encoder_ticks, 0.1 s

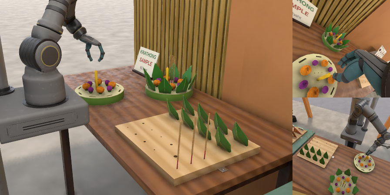R joints -19 30 49 106 117 -79 -49, 354 285 159, 4 -3 -100, 80 -60 5, 26, tips 13 20 104, 18 59 105, 4 59 105. Torso joints 558. Base. Camera -148 -1013 507, 48 80 -36, 86 -51 0
1827,2391,2605,3256,3384,1147,1495,26,13,20,104,18,59,105,4,59,105,558,0,0,2048

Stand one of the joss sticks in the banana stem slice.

1830,2384,2609,3251,3391,1141,1484,27,13,20,105,18,59,105,4,59,106,558,0,0,2048
